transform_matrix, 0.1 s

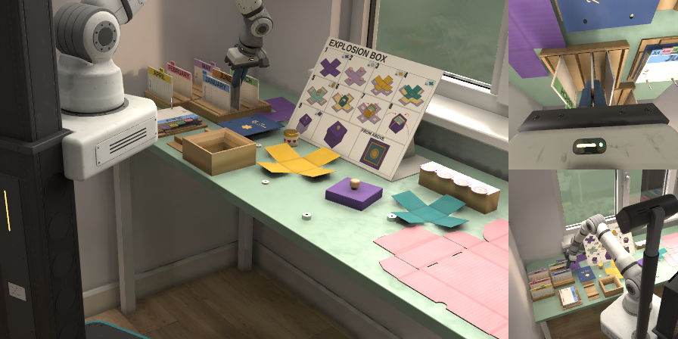R 710 -4 82, 18 39 -91, -91 42 0, 3. Base. Camera -1118 -1030 713, 81 43 -40, 47 -88 3
matrix: -0.381 -0.908 0.176 0.710 -0.821 0.419 0.387 -0.004 -0.425 0.003 -0.905 0.082; gripper: 0.003
base: 0.000 0.000 0.000

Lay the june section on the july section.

matrix: -0.380 -0.908 0.179 0.710 -0.822 0.420 0.386 -0.004 -0.425 -0.001 -0.905 0.126; gripper: 0.000
